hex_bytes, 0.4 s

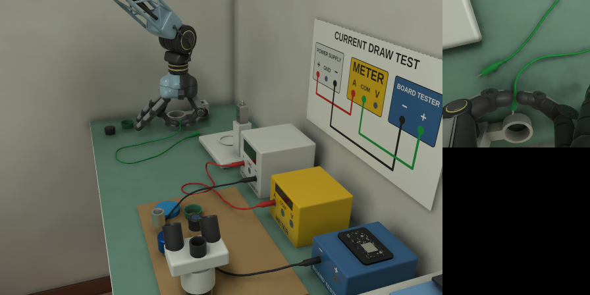R -140 540 1230, -4 100 1, -99 -4 -11, 3, tips 0 -17 156, 30 125 156, 0 10 158, -30 126 156. Camera 1321, -1 45 89, 100 1 0

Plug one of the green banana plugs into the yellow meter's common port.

7FC80578C800800800FFF800800800800800800800800800800800800
